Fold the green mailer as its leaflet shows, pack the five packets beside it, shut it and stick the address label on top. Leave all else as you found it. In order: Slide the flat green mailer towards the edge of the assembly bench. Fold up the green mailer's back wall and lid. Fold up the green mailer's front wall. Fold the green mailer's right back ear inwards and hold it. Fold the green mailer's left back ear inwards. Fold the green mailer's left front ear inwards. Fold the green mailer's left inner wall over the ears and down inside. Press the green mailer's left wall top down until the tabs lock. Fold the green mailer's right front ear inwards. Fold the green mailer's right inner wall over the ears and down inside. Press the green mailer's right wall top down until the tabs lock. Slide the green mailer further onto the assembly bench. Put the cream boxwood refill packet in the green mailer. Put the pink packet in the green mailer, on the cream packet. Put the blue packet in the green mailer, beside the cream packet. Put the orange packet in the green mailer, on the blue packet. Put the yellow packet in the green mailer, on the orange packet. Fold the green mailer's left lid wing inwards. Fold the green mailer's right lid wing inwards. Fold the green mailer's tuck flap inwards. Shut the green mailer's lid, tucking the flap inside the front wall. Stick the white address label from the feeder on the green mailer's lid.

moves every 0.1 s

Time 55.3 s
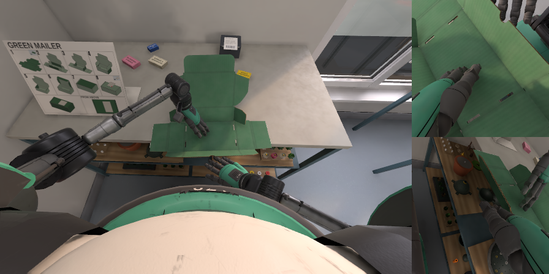C562 R518645278503600495436505577028t556604574i527644597m505650606r483644598l461620589e604581219 L476639332449586494414449499032t556396574i527357596m502342595r482355598l460379588e420581281 E502560

R490477527495513495500r500501499l498505491
R490480531490512492500l498505491 Lm503509512
R491483534485509489500r498502498l499504491 L497511498m503510513
R492488536480506487500r496504496l501500500 L497512498m504511513
R495492531482503489500r495505495l501499503 Lm504512513
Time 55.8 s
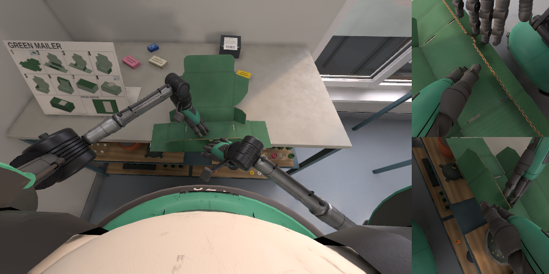C562 R513635292515595473454531583028t556604574i527644597m505650607r485642600l459626579e585596235 L476639332449586494414449498032t556396574i527357596m503342597r482355598l460379588e420581281 E502560

R498496518490502494500m499504495r495504495l501498505 Lm503512513
R506497504498499499500m499506492r496504495 Lm501513514
R518491493504493503500m498507491r495503496l500498503 Lm500512513
R529484488509486506500m498506491r495505494 L497512495t508503499m500513514
R537480490512480509500m499500499 Lt503501500m501513514
